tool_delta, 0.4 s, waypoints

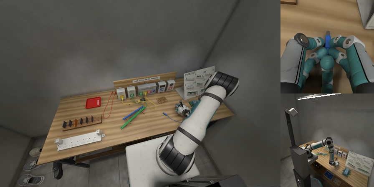R 403 860 562, 0 63 77, 84 43 -35, 19, tips 0 -23 147, 19 -7 147, 7 6 144, 12 -17 94, -6 -4 143. Base. Head -14 49. Camera 878, 0 75 66, 100 0 0

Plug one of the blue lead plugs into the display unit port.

R522475484504495509497t500500500i500500500m488491490r500500500l512507490 E500500
